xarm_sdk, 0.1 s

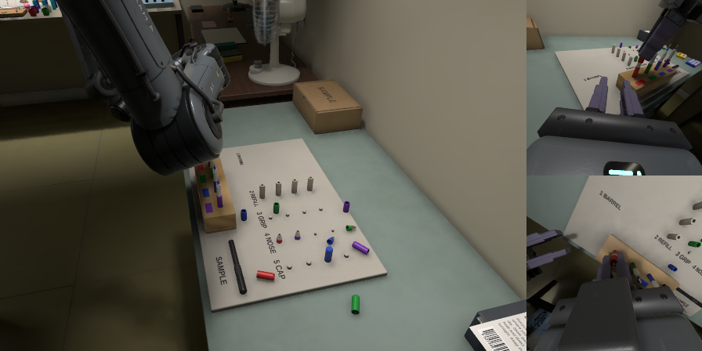R 205 88 912, 17 18 -97, 73 -68 0, 13. L 161 197 876, 80 -57 -20, -58 -82 0, 26. Base. Camera 176 -724 1409, 17 78 -60, 98 -20 0
right.set_servo_cartesian([205.2, 88.5, 911.8, -180.0, -14.4, 47.1])
right.set_gripper_position(116)
left.set_servo_cartesian([161.1, 197.0, 876.1, 179.0, -78.2, -34.4])
left.set_gripper_position(233)
base.move(0.0, 0.0, 0.0)

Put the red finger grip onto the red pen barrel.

right.set_servo_cartesian([205.2, 88.4, 902.8, -179.9, -14.5, 47.1])
right.set_gripper_position(85)
left.set_servo_cartesian([161.2, 196.8, 875.9, 179.0, -78.2, -34.3])
base.move(0.1, -0.1, 0.0)
